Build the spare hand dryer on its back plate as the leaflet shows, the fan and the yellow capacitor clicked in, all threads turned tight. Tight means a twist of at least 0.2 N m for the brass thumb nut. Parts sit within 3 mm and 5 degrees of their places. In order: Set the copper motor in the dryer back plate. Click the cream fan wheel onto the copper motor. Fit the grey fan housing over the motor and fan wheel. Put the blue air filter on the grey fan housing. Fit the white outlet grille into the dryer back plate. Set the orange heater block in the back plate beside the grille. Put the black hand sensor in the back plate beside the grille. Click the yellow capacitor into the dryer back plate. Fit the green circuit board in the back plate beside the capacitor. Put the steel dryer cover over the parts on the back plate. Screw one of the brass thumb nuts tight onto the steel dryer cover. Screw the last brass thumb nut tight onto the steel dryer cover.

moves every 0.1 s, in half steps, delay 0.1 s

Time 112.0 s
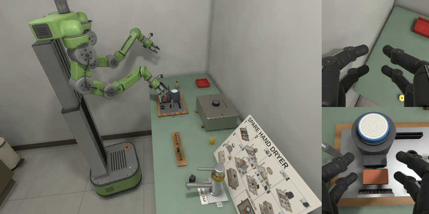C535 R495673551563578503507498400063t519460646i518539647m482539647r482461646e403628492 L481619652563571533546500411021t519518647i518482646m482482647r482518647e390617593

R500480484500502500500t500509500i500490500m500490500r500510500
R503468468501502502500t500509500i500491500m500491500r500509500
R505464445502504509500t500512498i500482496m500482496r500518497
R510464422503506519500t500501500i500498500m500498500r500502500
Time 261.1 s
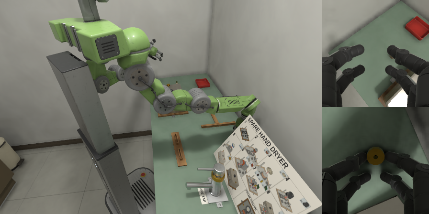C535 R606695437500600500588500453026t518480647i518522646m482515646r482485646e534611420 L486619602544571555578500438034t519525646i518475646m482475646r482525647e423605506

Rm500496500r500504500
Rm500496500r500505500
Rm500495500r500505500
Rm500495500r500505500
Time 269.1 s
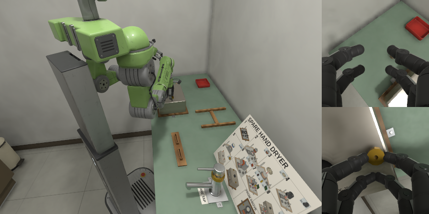C535 R502663516500600500473500404018t518484646i518519645m482504646r482495646e483620444 L486619602544571555578500438034t519525646i518475646m482475646r482525647e423606506

R500510497
R500510497
R500510497
R500510497
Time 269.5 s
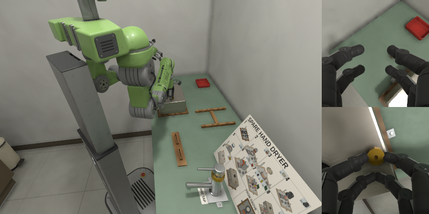C535 R503665516500600500473500404018t518484646i518519645m482504646r482495646e483621444 L486619602544571555578500438034t519525646i518475646m482475646r482525647e423606506

R500508497
R500504497
hold
R503502497502500501500
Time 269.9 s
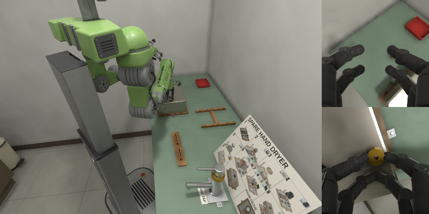C535 R502666516501600500473500404018t518484646i518519645m482504646r482495646e483622444 L486619602544571555578500438034t519525646i518475646m482475646r482525647e423606506

hold
hold
R501502498500512500500t500526486i500460476m500461470r500539470
R503502500500528500500t500525487i500462478m500463472r500537472
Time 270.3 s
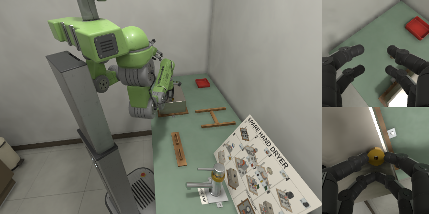C535 R503666516500600500472500404018t518485646i518519645m482504646r482495646e483622444 L486619602544571555578500438034t519525646i518475646m482475646r482525647e423606506

R506502502500548500500t500524488i500463479m500464474r500536474
R507502504499566502500i500464480m500465475r500536475
R509502505500590500500t500523489i500465481m500466476r500535476
R513502506500610500500
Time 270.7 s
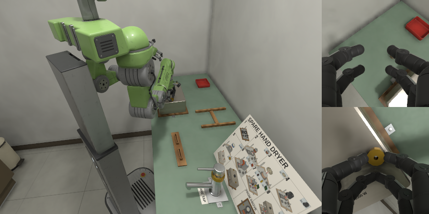C535 R503666517500600500444500417018t518484646i518519645m482504646r482495646e483620445 L486619602544571555578500438034t519525646i518475646m482475646r482525647e423606506

R516502503500622500500
R518502500500624500500t501523489i500466482m500466477r500534477
R518502497500624500500m500467477
R518502491500624500500t501522489
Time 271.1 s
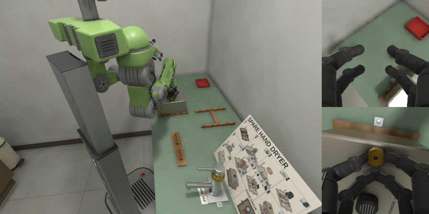C535 R507666519500600500401500485018t518484646i518519645m482505646r482495646e484616446 L486619602544571555578500438034t519525646i518475646m482475646r482525647e423606506

R516502487500624500500
R513502485500624500500
R510502482500624500500
R507502479501624498500
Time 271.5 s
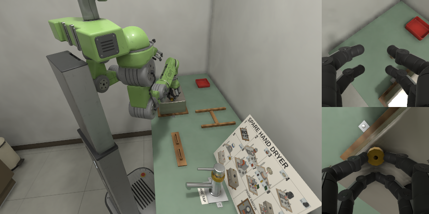C535 R511666517500600500434500575019t519484646i518518645m482505646r482495646e486610444 L486619602544571555578500438034t519525646i518475646m482475646r482525647e423606506

R502502478501624498500
R498502477500624500500
R494502479500624500500
R491502480500624500500e496498483
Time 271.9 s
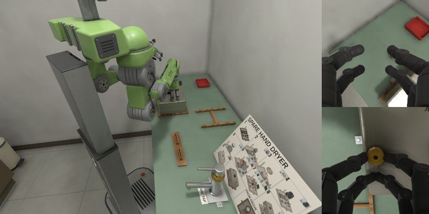C535 R512666514500600500505500600019t519484646i518518645m482505646r482495646e485608442 L486619602544571555578500438034t519525646i518475646m482475646r482525647e423606506

R488502483500626500500e493508484
R483502486500624500500
R482502490500624500500i500468483r500533477
R479502493501624498500
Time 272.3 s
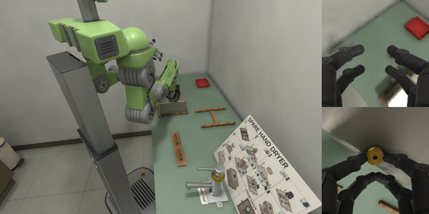C535 R509666510500600500587500549019t519483646i518518645m482505646r482495646e483606437 L486619602544571555578500438034t519525646i518475646m482475646r482525647e423606506

R481502497501626498500
R480502502500622500500
R483502504500606500500
R488502505500586500500
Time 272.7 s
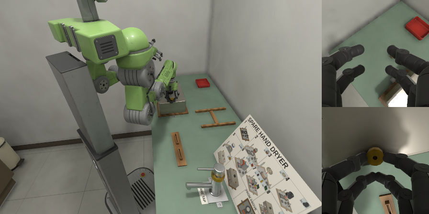C535 R506667510500600500597500475019t519483646i518518645m482505646r482495646e482603436 L486619602544571555578500438034t519525646i518475646m482475646r482525647e423606506

R495502503500552500500
hold
hold
hold
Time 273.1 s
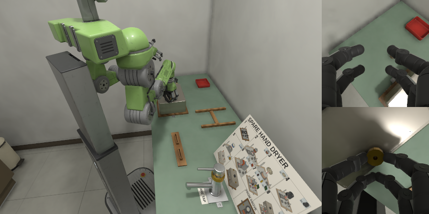C535 R504667511500600500579500439019t519483646i518518645m482505646r482495646e482601437 L486619602544571555578500438034t519525646i518475646m482475646r482525647e423606506

R501500498
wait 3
Rt500515494i500480491m500479488r500522488
R501502498t500503499i500496499m500496498r500504498
R501502498500498500500t500499500i500501500m500501500r500499500
R503502497500496500500t500498500i500501500m500502500r500498500
R503502497500492500500t500498500i500501500m500502500r500498500
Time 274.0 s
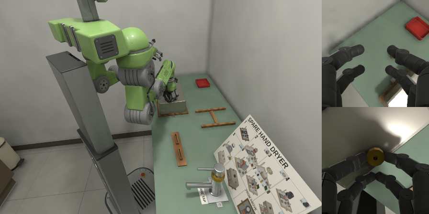C535 R504667511500600500580500440022t519482646i518520645m482507647r482493647e482601437 L486619602544571555578500438034t519525646i518475646m482475646r482525647e423606506

R504500495500486500500t500498500i500502500m500502500r500497500
R505498494500468500500t500493500i500507501m500510500r500490500
R506496492500450500500t500490500i500508501m500517500r500483500
R508494494500430500500t500493500i500506501r500486500
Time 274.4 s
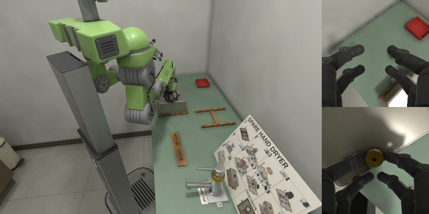C535 R505667510500600500589500454032t519476646i518524646m482513647r482487647e482602437 L486619602544571555578500438034t519525646i518475646m482475646r482525647e423606506

R512494495500412500500t500499500i500501500
R515498497500396500500t500503500i500498500
R517498501500384500500t500504500i500497500
R517498504500378500500
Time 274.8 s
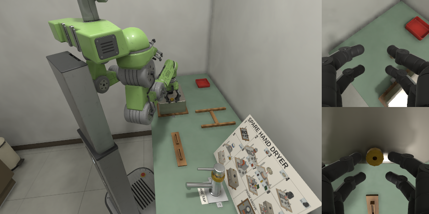C535 R509666510500600500595500530036t519474646i518526646m482525647r482475647e483605437 L486619602544571555578500438034t519525646i518475646m482475646r482525647e423606506

R516498508500378500500
R512498510500378500500
R510498513500378500500
R506498515500378500500
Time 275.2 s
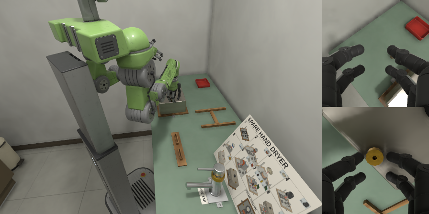C535 R511666513500600500537500593034t519475646i518525646m482525647r482475647e485608440 L486619602544571555578500438034t519525646i518475646m482475646r482525647e423606506

R502498517500376500500
R497498516500376500500
R493498515500378500500
R489498514500378500500
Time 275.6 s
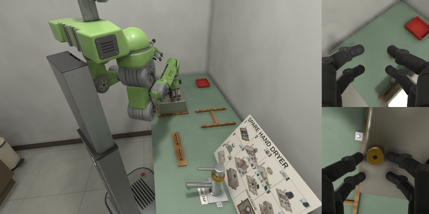C535 R511666516500600500461500592033t519475646i518525646m482525647r482475647e486610443 L486619602544571555578500438034t519525646i518475646m482475646r482525647e423606506

R487498510500378500500
R483498504500378500500
R482500503499378502500
R480500499499376502500
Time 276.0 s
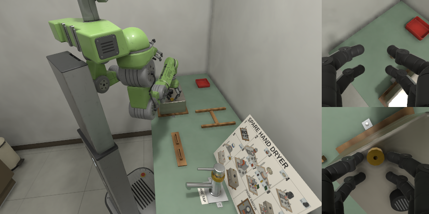C535 R508666519500600499401500517033t519475646i518525646m482525647r482475647e485614446 L486619602544571555578500438034t519525646i518475646m482475646r482525647e423606506

R480498496502376501500
R482500490502378501500
R485500487500378500500
R487500484500378500500
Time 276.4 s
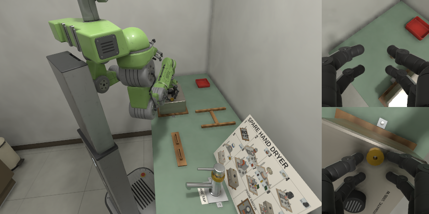C535 R504666518500600500425500434033t519475646i518525646m482525647r482475647e483618445 L486619602544571555578500438034t519525646i518475646m482475646r482525647e423606506

R488500483500378500500
R494502479500380500500
R497504479500390500500
R499504486500430500500
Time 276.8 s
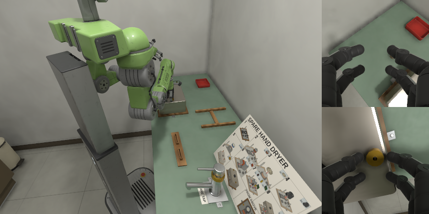C535 R503667514500600500500500400033t519475646i518525646m482525647r482475647e482623442 L486619602544571555578500438034t519525646i518475646m482475646r482525647e423606506

R499506494
R500506497499496502500
R500506497
R500506497
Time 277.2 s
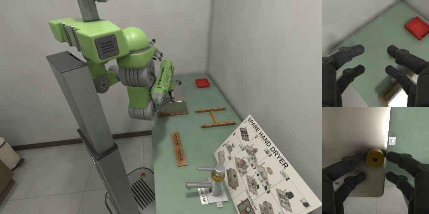C535 R503667514500600500513500401033t519475646i518525646m482525647r482476646e482623442 L486619602544571555578500438034t519525646i518475646m482475646r482525647e423606506

Rr500499501e502538507
Rt500499501r500498501e502536507
Re502536507
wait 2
R500500497t500502500i500498500m500497500r500501501
R500494497t500505500i500496500m500495500r500504501
R500494497500502500500i500496500m500495500
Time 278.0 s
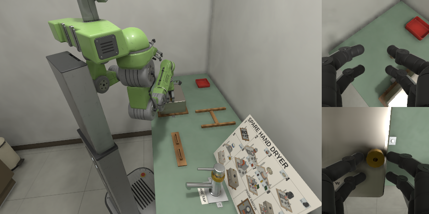C535 R503667514500600500513500401033t519476647i518524646m482525647r482476646e482623442 L486619602544571555578500438034t519525646i518475646m482475646r482525647e423606506

Rt500505500i500496500m500495500r500506500
R498498496500502500500t500505500i500496500m500495500r500506499
Rt499500500i500496500m500495500r500506499
R500498497500502500500t500499500i500501500m500495500r500506500
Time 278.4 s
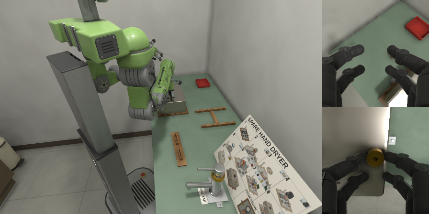C535 R503667514500600500512500401023t519481647i518520647m482518647r482482647e482623442 L486619602544571555578500438034t519525646i518475646m482475646r482525647e423606506

Ri500501500m500495500
R500498497500504500500m500495500r500505500
R498500499500510500500t500507498i500491497m500493497r500507497
R500500500500518500500t500516494i500478492m500482491r500518491
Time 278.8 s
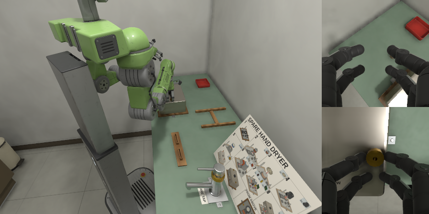C535 R503667514500600500510500400025t518480647i518521647m482512647r482488647e482623442 L486619602544571555578500438034t519525646i518475646m482475646r482525647e423606506

R500498503501530498500t500524489i500467484m500472483r500527483
R502498504501550498500t500525488i500466482m500475484r500525484
R502498507500570500500t500525488i500465482m500475485r500525485
R507498511500594500500i500466482r500525485
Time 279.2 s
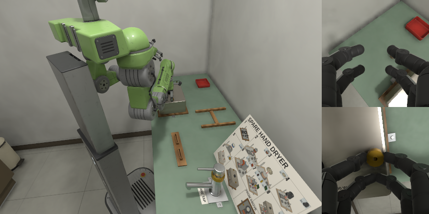C535 R503667515500600500488500401019t518483646i518517646m482505643r482495643e482622442 L486619602544571555578500438034t519525646i518475646m482475646r482525647e423606506

R510498513500612500500
R512498510501620498500
R515498507501622498500
R517498504500624500500
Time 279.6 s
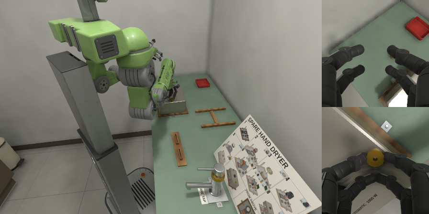C535 R504667518500600500423500437019t518483646i518518646m482505643r482495643e483617445 L486619602544571555578500438034t519525646i518475646m482475646r482525647e423606506

R518498500500622500500
R519498495500622500500
R518498491501622498500
R516498487500624497500e505488497
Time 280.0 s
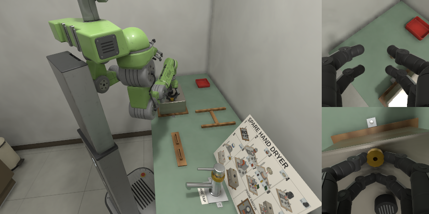C535 R509667519499600500405500531019t518483646i518518646m482505643r482495643e485611445 L486619602544571555578500438034t519525646i518475646m482475646r482525647e423606506

R514498486500622500500e505490494
R511498483500622500500
R507498479500624500500
R502498478500622500500
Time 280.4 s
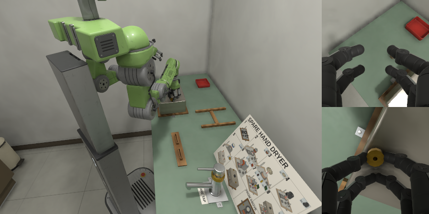C535 R511667516500600500465500594019t518483646i518518646m482505643r482495643e485608443 L486619602544571555578500438034t519525646i518475646m482475646r482525647e423605506

R499498479500622500500
R495498478500624500500e494498485
R491498480500624500500e494508485
R488498483500624500500e495512488
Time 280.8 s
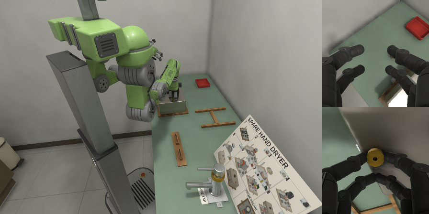C535 R511667512500600500540500592019t518483646i518518646m482505643r482495643e485607440 L486619602544571555578500438034t519525646i518475646m482475646r482525647e423606506

R486498486498622499500e493506489
R482498490498622499500
R482498493500624500500
R481498497501624498500
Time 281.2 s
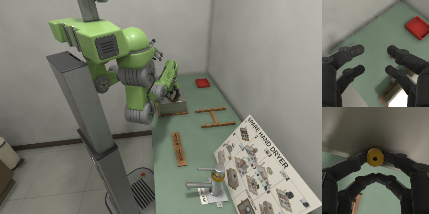C535 R508667510500600499596500527019t518483646i518518646m482505643r482495643e483608437 L486619602544571555578500438034t519525646i518475646m482475646r482525647e423606506

R483498502501624498500
R485498506500622500500
R486498507500612500500
R492498504500570500500
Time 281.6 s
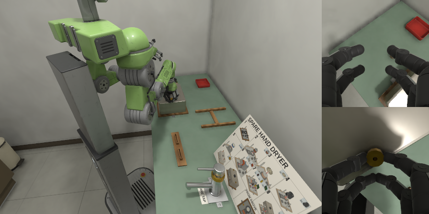C535 R504667511500600499575500434019t518483646i518517646m482505643r482495643e482602438 L486619602544571555578500438034t519525646i518475646m482475646r482525647e423606506

R497498500501526498500
hold
hold
Rt500519492i500473488m500481489r500519489
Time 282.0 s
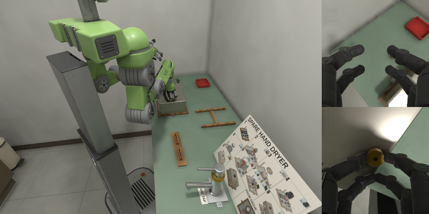C535 R503667512500600500560499420019t518483646i518517646m482505643r482495643e482601438 L486619602544571555578500438034t519525646i518475646m482475646r482525647e423606506

Rt500507498i500490497m500493497r500507497
R501498496502498501500t500499500i500501500m500501500r500499500
R501498496502496501500t500499500m500501500r500499500
R501498496500492500500t500499500i500501500m500501500r500499500
R501498496500484500500t500499500i500502500m500502500r500498500
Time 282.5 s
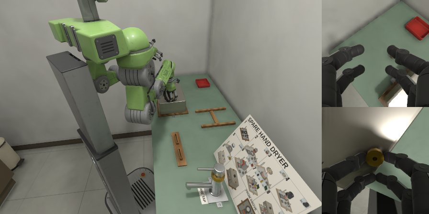C535 R504667511500600500562500421023t518480647i518519646m482507644r482493644e482601437 L486619602544571555578500438034t519525646i518475646m482475646r482525647e423606506

R502498494500468500500t500495499i500506499m500507500r500493500
R506496492500452500500t500493499i500507500m500514502r500486502
R510496490500430500500t500496500i500504500m500514502r500486502
R512496489500412500500m500510502r500489502
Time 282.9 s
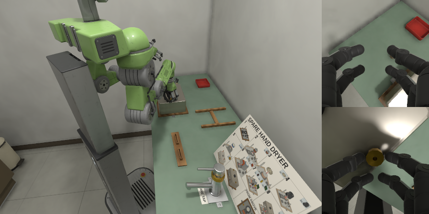C535 R504666511500600500577500436032t518476646i518524646m482514644r482486644e482602437 L486619602544571555578500438034t519525646i518475646m482475646r482525647e423606506

R515498492500396500500t500501500
R517498496500384500500t500501500m500503501
R518498500500378500500
R517498504499378502500
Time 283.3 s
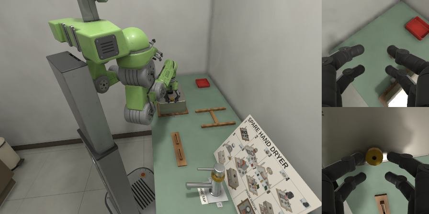C535 R508666510500600500599500515034t518475646i518525646m482524646r482476646e483606437 L486619602544571555578500438034t519525646i518475646m482475646r482525647e423606506

R515498507499378502500
R512498510500378500500
R510500513502378501500
R507500514500376500500
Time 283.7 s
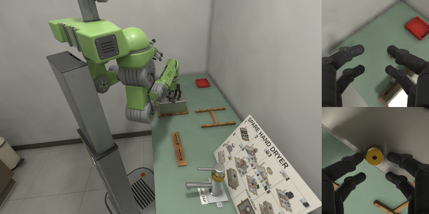C535 R511666512500600499561501580034t518475646i518525646m482525647r482476646e484608439 L486619602544571555578500438034t519525646i518475646m482475646r482525647e423606506

R503498515500376500500
R497498516502378501500
R493498515502378501500
R490498512500378500500
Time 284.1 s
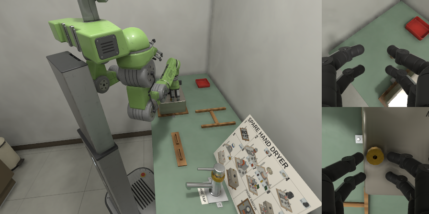C535 R511666516500600500466500594034t518475646i518525646m482525647r482476646e486611444 L486619602544571555578500438034t519525646i518475646m482475646r482525647e423606506

R487498513500376500500
R485498508500378500500
R483498504502378501500
R480500499502376501500
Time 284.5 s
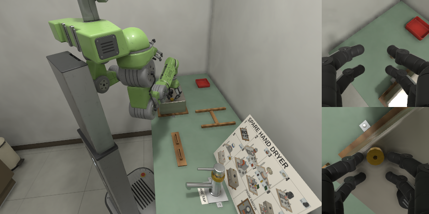C535 R509666518500600499410500543034t518475646i518525646m482525647r482476646e485613446 L486619602544571555578500438034t519525646i518475646m482475646r482525647e423606506

R480500496500378500500
R481500492500378500500
R483500489500378500500
R487502484500378500500
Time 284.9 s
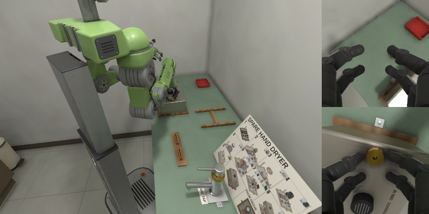C535 R505666518500600500416500446034t518475646i518525646m482525647r482476646e483618445 L486619602544571555578500438034t519525646i518475646m482475646r482525647e423606506

R490502481500380500500
R493502481500390500500
R495500488500430500500
hold
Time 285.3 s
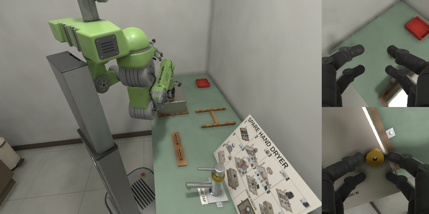C535 R503667515501600500474500403034t518475646i518525646m482525647r482476646e482622443 L486619602544571555578500438034t519525646i518475646m482475646r482525647e423606506

R500500497
hold
hold
hold
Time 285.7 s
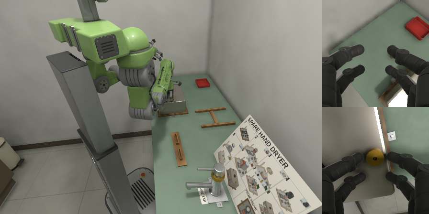C535 R503667515500600500486500401034t518475646i518525646m482525647r482476646e482623443 L486619602544571555578500438034t519525646i518475646m482475646r482525647e423606506

R500496497t500505500i500496500m500495500r500504500
R500496497500500503500
R500496497t500505500i500496500m500495500r500504500
R501498496500502500500t500505500i500496500m500495500r500504500
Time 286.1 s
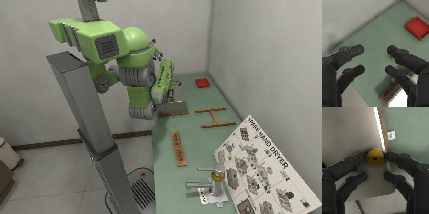C535 R503666515499600500485500401026t518480647i518522646m482520647r482479646e483622443 L486619602544571555578500438034t519525646i518475646m482475646r482525647e423606506

R500498497t500505500i500496500m500495500r500504500
Rt500500499i500496501m500495500r500504501
Rt500499499i500501500m500495500r500504500
R500500497500502500500m500495500r500505500
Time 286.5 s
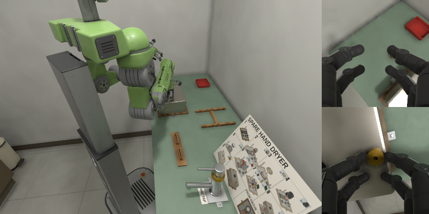C535 R503666515500600500485500401024t518480646i518520647m482514647r482484647e483622443 L486619602544571555578500438034t519525646i518475646m482475646r482525647e423606506

R500498497500504500500m500496500r500505500
R500498497500508500500i500499500m500499500r500502500
R500498500500518500500t500509497i500486495m500488494r500512494
R502500501500532500500t500518493i500473489m500476487r500523487
